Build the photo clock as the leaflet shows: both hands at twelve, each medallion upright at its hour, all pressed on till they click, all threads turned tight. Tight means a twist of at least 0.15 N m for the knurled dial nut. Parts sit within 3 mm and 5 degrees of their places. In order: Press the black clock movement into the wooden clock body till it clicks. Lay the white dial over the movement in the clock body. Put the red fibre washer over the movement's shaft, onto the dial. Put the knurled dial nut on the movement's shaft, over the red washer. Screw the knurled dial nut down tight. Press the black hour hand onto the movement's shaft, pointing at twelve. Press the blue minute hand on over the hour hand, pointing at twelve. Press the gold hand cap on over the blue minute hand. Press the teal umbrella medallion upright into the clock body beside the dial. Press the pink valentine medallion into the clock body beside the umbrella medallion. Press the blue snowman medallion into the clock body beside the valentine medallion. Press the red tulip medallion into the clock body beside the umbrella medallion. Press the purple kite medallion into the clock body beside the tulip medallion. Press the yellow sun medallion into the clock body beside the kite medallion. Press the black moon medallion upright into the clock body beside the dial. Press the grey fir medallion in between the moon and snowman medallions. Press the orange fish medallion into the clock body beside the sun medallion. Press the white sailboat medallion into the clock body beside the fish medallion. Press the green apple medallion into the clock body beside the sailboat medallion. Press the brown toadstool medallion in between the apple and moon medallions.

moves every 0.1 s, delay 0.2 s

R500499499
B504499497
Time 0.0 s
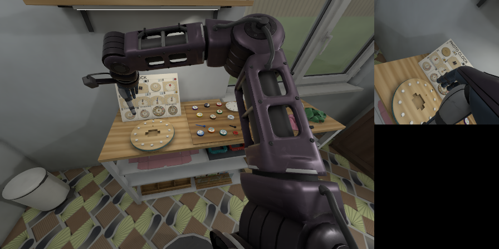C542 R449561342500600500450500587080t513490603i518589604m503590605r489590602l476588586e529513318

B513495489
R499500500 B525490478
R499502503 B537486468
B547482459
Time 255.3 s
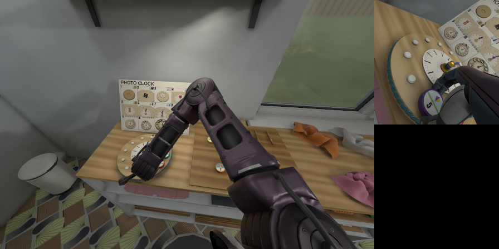C542 R456627317500600500463500593048t513508604i520568605m505569605r492534548l481534544e511543326

R507499481t500501500l501499504e488488495
R507502482l500500503e488495495
R505506488r500500502l500500502e493503498
R502509494l500500501e494507499
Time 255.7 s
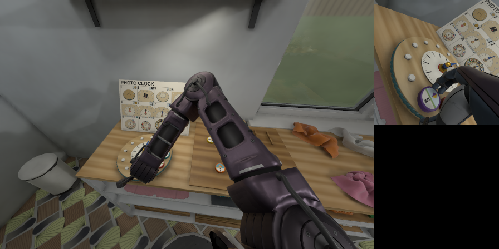C542 R459625312500600500462500593049t513508604i520570605m505570605r492533553l482533547e508540325

R500511498r500500502l500500501
R500513498l500500501
R500513499i500501501m501500501l500500501
R500511499l500500501
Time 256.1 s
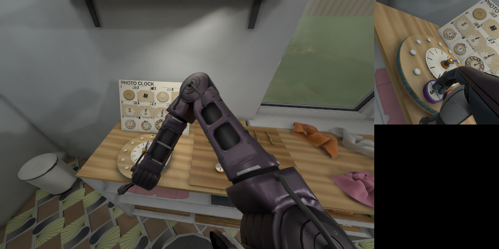C542 R459626310499600501463498593049t513508604i520570605m505570604r492533555l482533549e506542325

R500503499m501500502
R500494499i499501501
R499486499e501479496
R499480499e498470492
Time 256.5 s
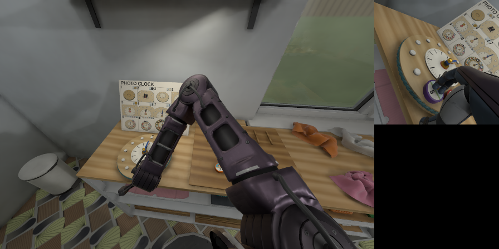C542 R459626310499600502463498593050t513508604i520570605m505571605r492533555l482533550e507541325

R500484498e498476493
Rm500500499e498490496
hold
hold
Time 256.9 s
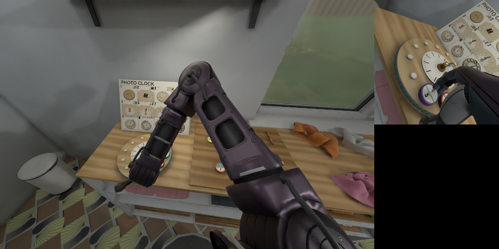C542 R460620310500600500463500593050t513508604i519571606m506570606r492533555l482533550e507533323

hold
R507499509500503500500t500493500i501506499m500507500
R516498520500507500500
R529497535501513500500
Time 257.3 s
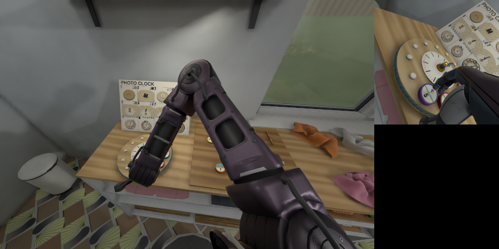C542 R460620310500600500463500593050t513508604i519571606m506570605r492533555l482533550e508533323

R538497544501517500500t500498500i500502500e544495508
R546497550500519500500e550494505
R550498550500520500500e553496503
R552500548500521500500e557507502
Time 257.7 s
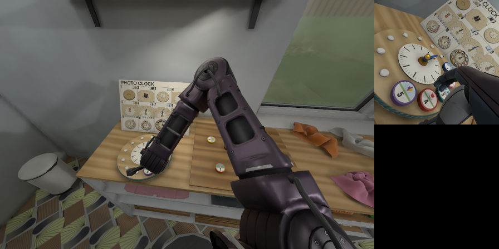C542 R471619324500600500480500598063t513501604i520577605m506577605r492533555l482533550e524531326

R554501545501521499500e558513500
R557502542501521499500e560518496
R560503539501521500500e557520492
R561506535500521500500e557524488
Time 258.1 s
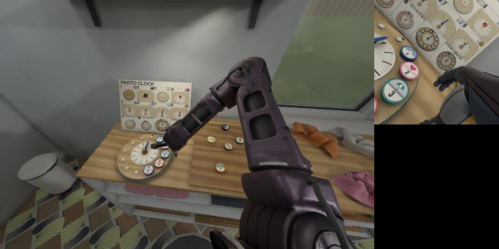C542 R495620345500600500511500599063t513501604i520577605m506577605r492533555l482533550e546535326

R562507533500521499500e553526485
R561509529500519499500e543524484
R557508525501518499500e536520484
R545507518501514500500e527516486
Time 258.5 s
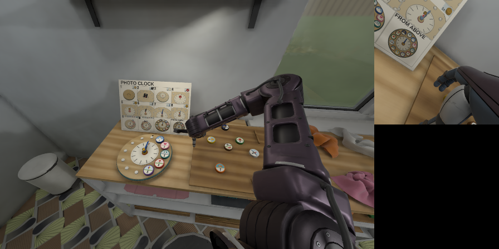C542 R516622357500600499535501594063t513501604i520577605m506577605r492533555l482533550e566544320

R532505511501510500500e518512490
R516502505
hold
hold
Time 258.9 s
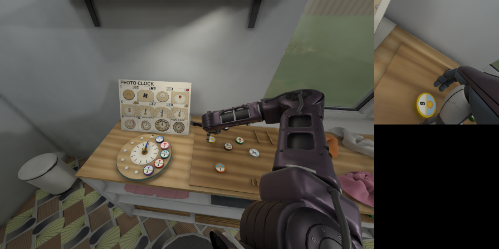C542 R532625364500600500551501586063t513501604i520577605m506577605r492533555l482533550e574549316

R499500499500500499500
hold
hold
R498509500t500506500i500497500m500497500
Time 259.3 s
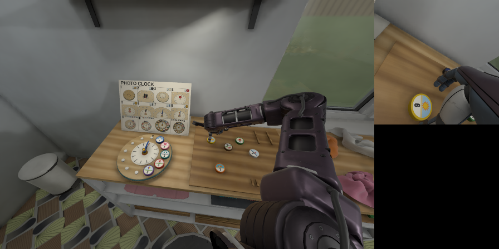C542 R533625364500600500551500586063t513501604i520577605m506577605r492533555l482533550e574549316

R496518501t501522499i499489500m500490499r500501498l501500499
R497521501t500508500i500495500m500496500r500501500l501500500e494514505
R498517501t501523496i499487499m500487498r500500498l500500499
R500510500t500491500i500503500m500502501r500500501l500500501
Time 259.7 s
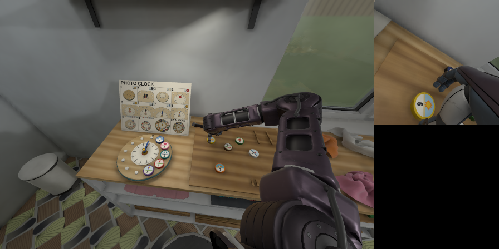C542 R532630365500600500551500586045t513513604i520570605m506571605r492534554l482533549e572552318

R500505499t500489500
Rt500486501i501506501m500505501
Rt500493500i500503500
Rt500499500i500501500
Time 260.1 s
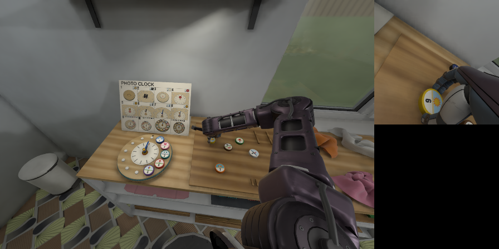C542 R532634365500600500551500586050t513508604i520571605m506571605r492534555l482533550e572554318

Rt500502500i500499500
hold
R499498499
hold
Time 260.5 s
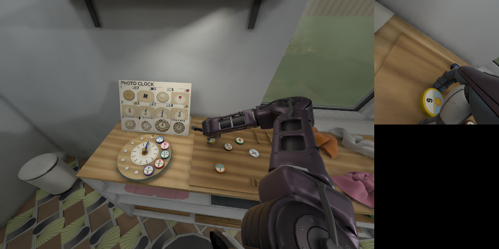C542 R532634365500600500551500586055t513505604i520573606m506573605r492534555l482533550e572554318

hold
hold
Rt500505500i500496500m500495500
hold
Ri500496500m500495500
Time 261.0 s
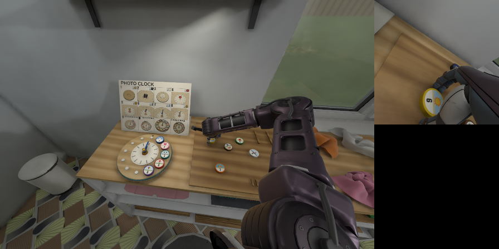C542 R532633365500600500551500586053t513507605i520572606m506572605r492534555l482533550e572554318

Rt500504500i500496500m500495500
Rt500504500i500495500m500495500
Rt500504500i500495500m500495500
Rt500499500i500495500m500500499
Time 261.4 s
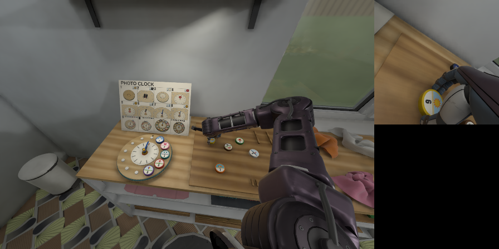C542 R532633365500600500551500586042t513511605i520566606m506566606r492534555l482533550e572554318

Rt500505499i500498499m500497499
Rt501514498i499495499m500494498r500500498l500500498
Rt502523496i499492498m499490498
R500498499i499490498m499490497r500500497l501500498
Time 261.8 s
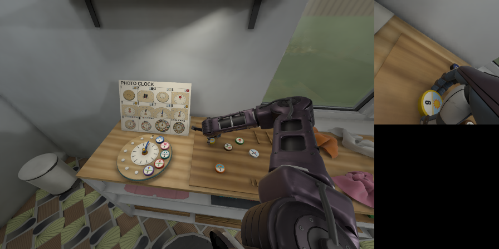C542 R532633365500600500551500586041t513511604i520564605m506565605r492534555l482533550e572554318

R500491499t501522496i499489498m500488497l501500498
R500482499r500500498
R499474500i499489498r500500498l500500498
R499472499r500500498l500500498
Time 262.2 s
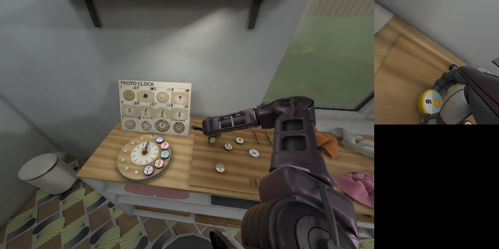C542 R532630365500600500551500586039t513513605i520564605m505565605r492534552l483533547e573553317

R499480499
Rt501522495r500500498l500500498
hold
hold
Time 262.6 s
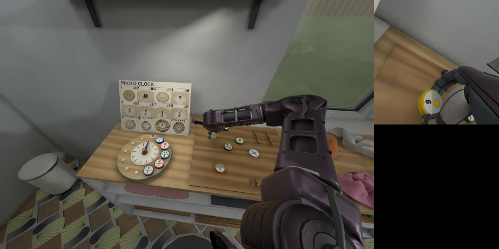C542 R532623365500600500551500586039t513512605i520564605m506565605r492534550l483533545e575551316

Rr499501498l500501499
hold
R500500500
hold
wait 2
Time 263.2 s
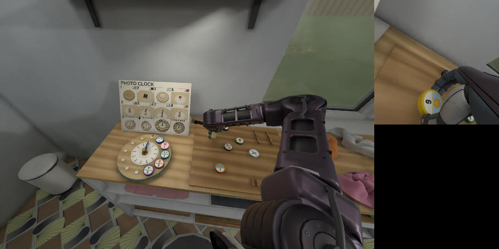C542 R532623365500600500551500586039t513513604i520564605m506565605r491535548l482534543e575551316

R489498493500496500500
R478497487500490500500
R462495479500482500500e490495506
R451494473500477500500e485494509
R442493468500473500500e479493512
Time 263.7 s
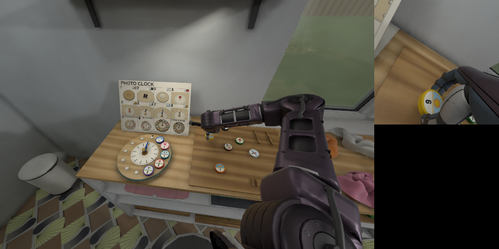C542 R525622361500600500540500592039t513513604i520564605m506565605r491535548l482534543e573550317

R440494466500472500500e474494514
R438495465500471500500e467493516
R438497464500470501500e464494515
R437498464499470501500e460495514
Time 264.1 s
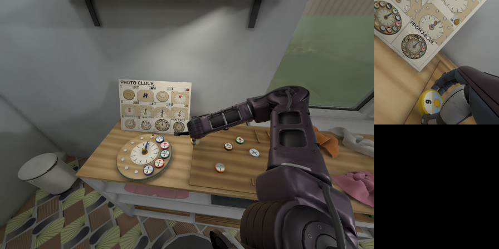C542 R502620348501600501504499600039t513513604i520564605m506565605r491535548l482534543e563547323

R438499465499471500500e459497513
R438499465500471500500e455497511
R439501465500471501500e453497508
R439502466500471501500
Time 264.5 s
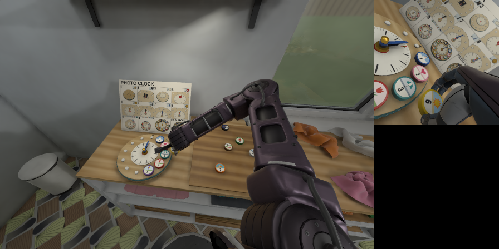C542 R478619335501600500465500594039t513513604i520564605m506565605r491535548l482534543e545546328

R439502466500471500500
R441503467500472500500e454502500
R446504469499474501500e457501497
R459503477499481501500e467500496
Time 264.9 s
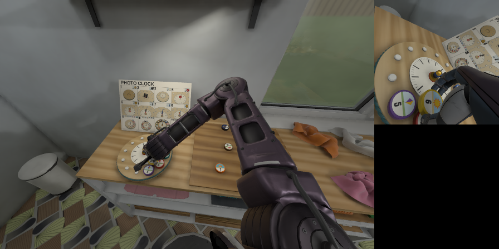C542 R455620321501600501432500573039t513513604i520564605m506565605r491535548l482534543e526546329

R472502484500487501500
R486501493500493501500
R495500497
hold
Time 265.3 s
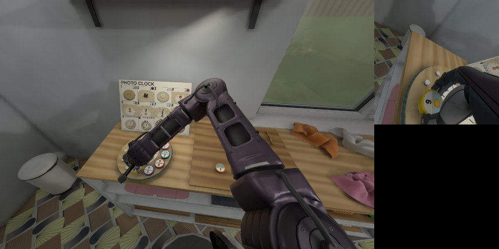C542 R443621315500600500418500558039t513513604i520564605m506565605r491535548l482534543e516546328

hold
hold
R500509499t502522495i498489498r500501499l500501500
R501518499
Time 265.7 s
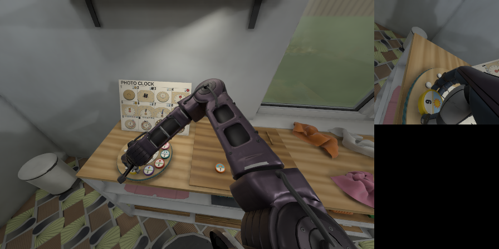C542 R443621315500600500418500557039t513513604i520564605m506565605r491535548l482534543e516546328

R501520499
R500514499501499500500
R499507499
hold
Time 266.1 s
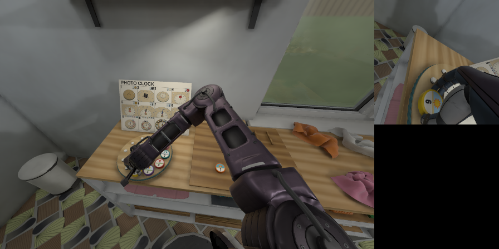C542 R443628315500600500418500557039t513513604i520564605m506565605r491536547l482535543e516551328

hold
Rt501517497i499492499m500491498
Rt500506500i500497500m500497500
R500502499t500499500i500501500m500501500
R500500499t500497500i500503500m500503500
R500493499t500496500i500505500m500505500
R500485499t500496500e500486499
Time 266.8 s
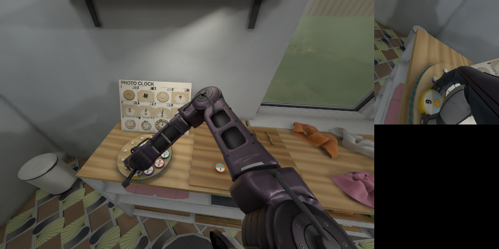C542 R443628315500600500418499557042t513511605i520565605m505566605r491536547l482535543e516552328

R505486495r500500501l500500501
R512493490t500499500r500499503
R516499488t500501500r500497504l500498504
R516502489r500499505l500499503
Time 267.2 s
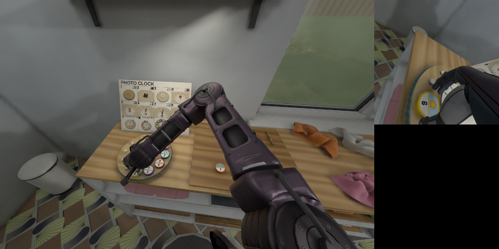C542 R444624314500600500418499557050t513507604i520569605m505570605r491535547l482535543e518548328

R510506492l501498503
R504510496r500500502l501499502
R500511499i500501500r500500502l501499502
R500513499
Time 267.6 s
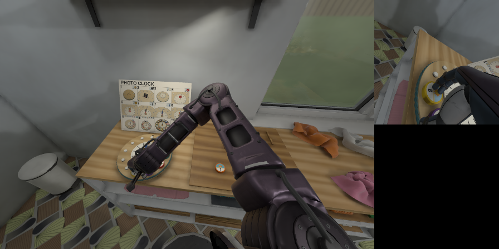C542 R449626311499600500418499557049t513508604i520569605m505570605r492534553l482533547e520551329

R500513499r500500502l500500501
R500511499m500501501
R500503499498500497500i500502501l500501501
R500494500e498487499
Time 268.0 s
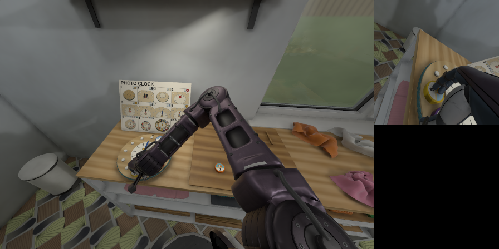C542 R448626311497600502418496557049t513508604i520569605m505570604r492534555l482532549e520552330

R500486500
R500480499
R500484498i500499500
hold
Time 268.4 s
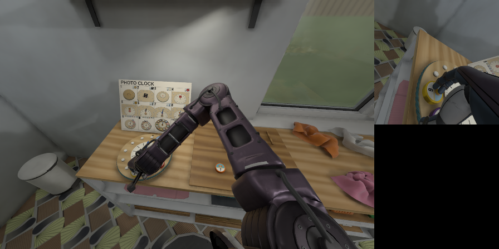C542 R449623310499600500418499557050t513508604i520571606m505571605r492533555l482533550e521547329

hold
hold
hold
R510499507500501500500t500493500i500507500m500506500
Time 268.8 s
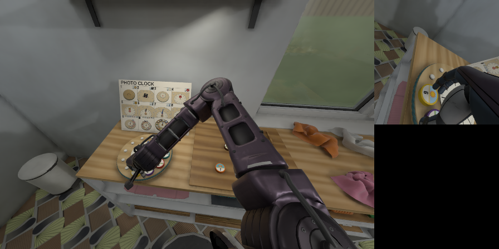C542 R449620310500600500418500557050t513508604i520570606m505571605r492533555l482533550e521546329

R522498516500503500500
R538498527500505500500e547495502
R548498534500506500500t500498500m500502500
R555498539500506500500e571503493
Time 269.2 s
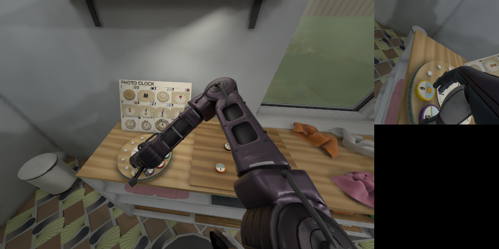C542 R455620315500600500419500559061t513502605i520576606m505576605r492533555l482533550e531545329

R556498540500506499500e575512487
R558499541500506499500e573514480
R558499542500507499500e566513475
R557500541500507500500
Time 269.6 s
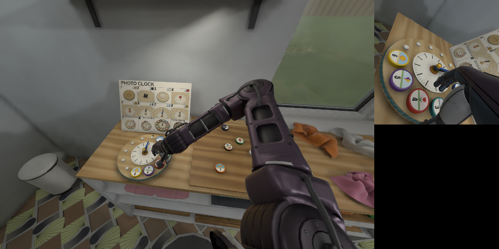C542 R476620330500600500424500565063t513501605i520577606m505577605r492533555l482533550e558548325

R557500541501507500500e550510471
R556501541501506499500e542509472
R558502542500506499500e533508474
R557503542500507499500e525506479
